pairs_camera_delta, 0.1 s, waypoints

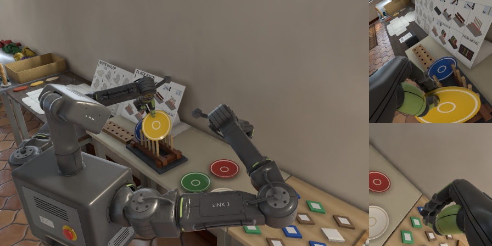R 176 75 1179, 13 78 61, 54 -57 62, 0, tips 15 42 124, 24 50 125, 6 51 125, -10 42 60, -21 41 54. L -146 -42 1535, 23 76 61, 55 42 -72, 1, tips 15 -36 124, 24 -51 126, 6 -52 125, -10 -43 56, -22 -41 51. Base. Camera 998, -3 -87 -49

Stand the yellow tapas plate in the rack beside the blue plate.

R: position x=+0 y=+0 z=-2 rotation rx=+0.0 ry=-0.5 rz=-0.1 grip=+1 thumb thumb_x=+0 thumb_y=+3 thumb_z=-1 index index_x=-1 index_y=-3 index_z=-1 middle middle_x=+1 middle_y=-1 middle_z=+0 ring ring_x=+0 ring_y=+0 ring_z=+0 little little_x=+0 little_y=+0 little_z=+0 | L: position x=-16 y=-27 z=+34 rotation rx=+8.1 ry=-6.9 rz=+2.5 grip=-1 thumb thumb_x=+2 thumb_y=-14 thumb_z=-5 index index_x=-2 index_y=+7 index_z=-2 middle middle_x=+0 middle_y=+6 middle_z=-3 ring ring_x=+0 ring_y=+0 ring_z=+0 little little_x=+1 little_y=+1 little_z=+1 | base forward=+0 left=+0 turn_left=+0.0
